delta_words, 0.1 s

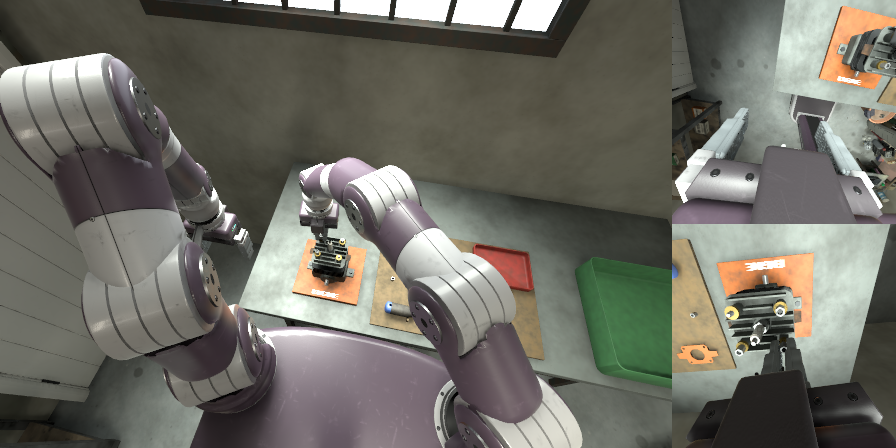R -40 746 455, 1 100 0, -99 1 11, 9. L -250 633 346, 0 100 0, 98 0 -21, 94. Base. Camera 1722, 0 84 55, 100 0 0

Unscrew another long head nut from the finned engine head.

R left 2 ccw 22 close 9 L right 0 tipaway 0 B500500500
